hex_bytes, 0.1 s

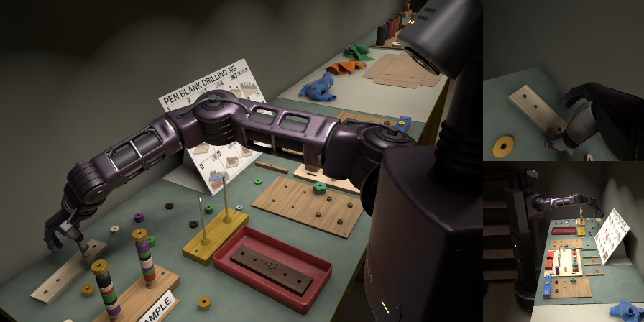R -384 532 574, 1 100 0, -95 1 32, 59, tips 12 3 105, 20 75 105, 6 75 105, -8 34 55, -17 32 50. Base. Camera 588, -2 51 86, 100 5 0

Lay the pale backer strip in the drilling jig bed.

7FF8308687FB801850437800800800800800800800800800800800800800800800800800800
